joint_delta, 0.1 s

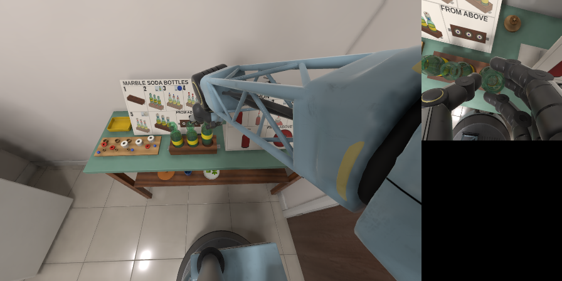R joints -73 13 28 107 -15 35 104, -18 690 226, -2 45 -89, 100 9 2, 30, tips 0 -27 176, 30 6 178, 0 27 179, -30 -3 175. Torso joints 335. Base. Head 83 55. Camera -52 275 674, 7 56 -82, 99 -12 0

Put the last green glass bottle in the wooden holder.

R499501499505498494503485t500511496i500498499m500483494r500501500 E499500
